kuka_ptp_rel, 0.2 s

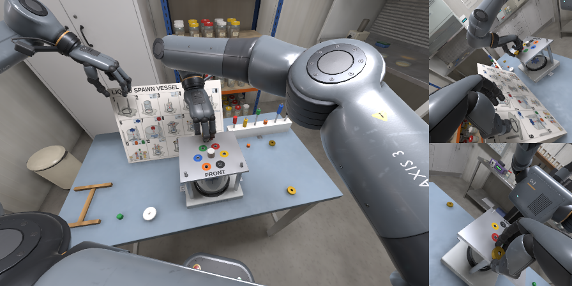R joints 114 6 -93 51 146 -115 -138, 468 101 200, -6 -3 -100, -89 -45 7, 25, tips 17 24 124, 25 65 125, 6 66 125, -13 41 67. L joints 62 95 -57 70 -44 88 102, 523 421 281, 0 0 -100, -34 94 0, 40, tips 16 -18 123, 26 -75 125, 6 -75 125, -13 -40 67. Torso joints 588. Base. Head 10 48. Camera 128 14 541, 66 12 -74, 18 -98 0

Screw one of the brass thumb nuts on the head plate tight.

R: PTP_REL {A1 -0.10, A2 -0.01, A3 0.03, A4 -0.12, A5 0.15, A6 0.12, A7 0.43}
R: GRIP(22.6)
R: SET_thumb({thumb_x 0.0, thumb_y -2.5, thumb_z 0.1})
R: SET_index({index_x 0.2, index_y -0.5, index_z -0.3})
R: SET_middle({middle_x 0.0, middle_y -3.1, middle_z 0.0})
L: PTP_REL {A1 0.03, A2 -0.13, A3 -0.03, A4 -0.18, A5 -0.05, A6 0.05, A7 -0.04}
L: GRIP(40.3)
